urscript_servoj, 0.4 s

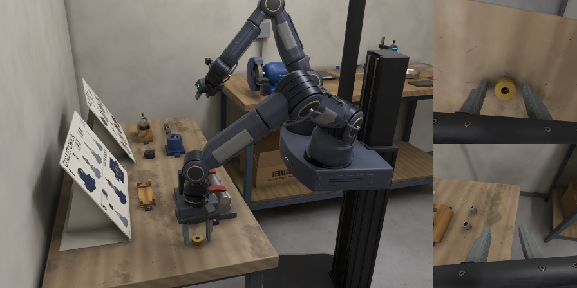R joints -14 26 -15 115 96 -55 126, 473 -359 1046, 31 -66 -68, -91 -42 0, 42. L joints 40 50 22 79 134 -53 108, 511 423 867, 0 0 -100, 96 27 0, 55. Torso joints 582. Base. Camera 510 1313 1542, -5 -91 -40, -100 6 0
servoj([-0.2515, 0.4494, -0.2598, 2.0152, 1.6822, -0.9544, 2.2022]) # right
rq_move(158) # right
servoj([0.6916, 0.8737, 0.3857, 1.3802, 2.3452, -0.9199, 1.8817]) # left
rq_move(129) # left
set_torso([0.582])
set_base([0.000, 0.000, 0.0000])

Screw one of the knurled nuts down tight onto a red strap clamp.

servoj([0.6912, 0.8759, 0.3864, 1.3750, 2.3468, -0.9240, 1.8790]) # left
rq_move(255) # left
set_base([0.000, 0.000, -0.0004])
